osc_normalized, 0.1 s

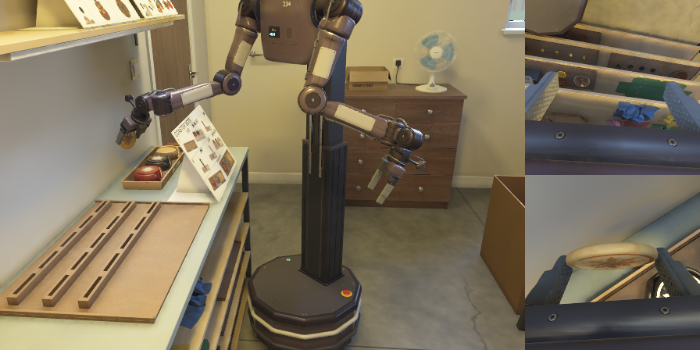R 542 -480 164, 17 -62 -77, -97 -26 -1, 86. L 85 409 71, 35 -29 -89, 64 77 0, 110. Base. Camera 1271 1227 696, -60 -71 -37, -76 65 -2

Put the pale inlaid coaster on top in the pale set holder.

[-0.004, 0.001, 0.003, 0.000, 0.000, 0.000, -0.39, -0.004, 0.000, 0.000, 0.000, 0.000, 0.000, -1.00, -0.017, -0.016, -0.008]
